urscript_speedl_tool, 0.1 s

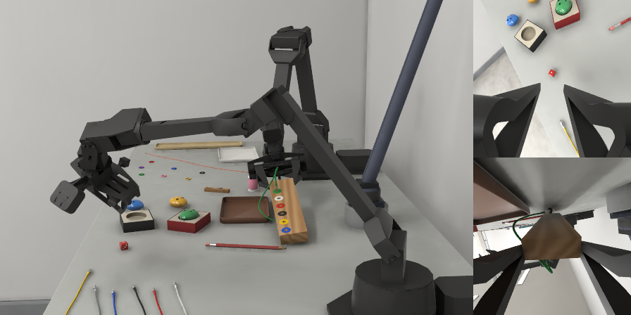R 99 451 1551, 4 17 -98, 99 -14 2, 60. L -254 409 1259, 3 83 56, 77 34 -54, 30. Camera 527, -1 24 97, 100 2 0

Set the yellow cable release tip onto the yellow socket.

speedl(in_tool([0.000, 0.000, 0.000, 0.00, 0.00, 0.00]), a=5) # right
rq_move(41) # right
speedl(in_tool([-0.291, 0.038, 0.018, 0.06, 0.09, -1.76]), a=5) # left
rq_move(140) # left
